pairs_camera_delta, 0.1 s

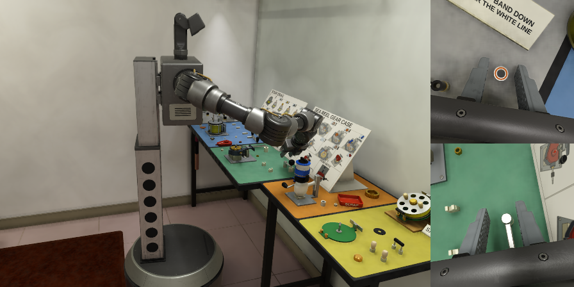R 343 53 1575, -22 48 85, 96 -7 28, 34. L 126 -194 2402, 51 59 63, 61 28 -75, 34. Base. Camera 642, 2 -94 -34

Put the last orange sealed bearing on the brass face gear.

R: position x=+0 y=+0 z=+0 | L: position x=-1 y=+0 z=+0 rotation rx=+0.4 ry=-0.2 rz=+0.5 grip=-34 | base forward=+0 left=+0 turn_left=+0.0
